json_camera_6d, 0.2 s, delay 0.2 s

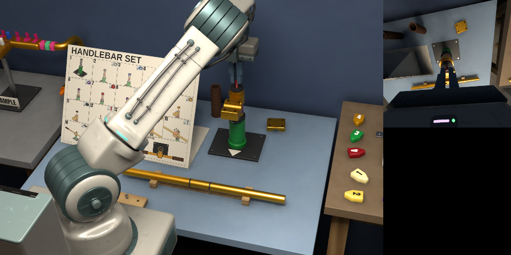R 121 -133 1488, 7 78 62, 92 19 -34, 8. Base. Camera 1860, -6 -78 -63
{"arm": {"position": [0.121, -0.133, 1.488], "rotation": [0.379, -0.599, 0.705, 0.923, 0.187, -0.337], "gripper": 0.008}, "base": [0.000, 0.000, 0.000]}

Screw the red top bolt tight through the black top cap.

{"arm": {"position": [0.119, -0.134, 1.493], "rotation": [0.379, -0.599, 0.705, 0.923, 0.187, -0.337], "gripper": 0.000}, "base": [0.000, 0.000, 0.000]}
